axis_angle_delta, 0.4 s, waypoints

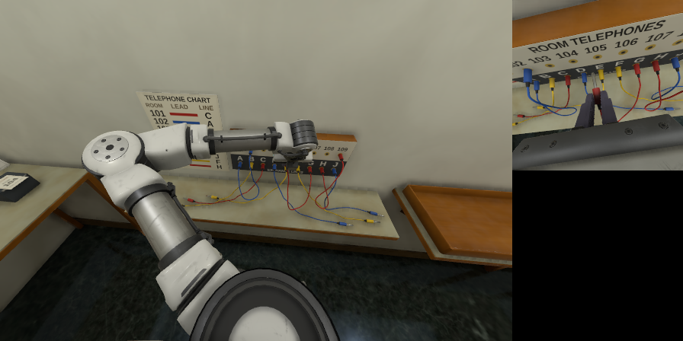R 709 -56 269, 52 2 -85, 6 -100 1, 13. Base. Camera 250 8 689, 70 7 -71, 10 -99 0

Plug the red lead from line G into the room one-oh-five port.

position: 1.6 -1.0 -0.3; rotation: 0.05 -0.03 -1.00 3.1; gripper: 0.0
base: 0.0 0.0 0.0
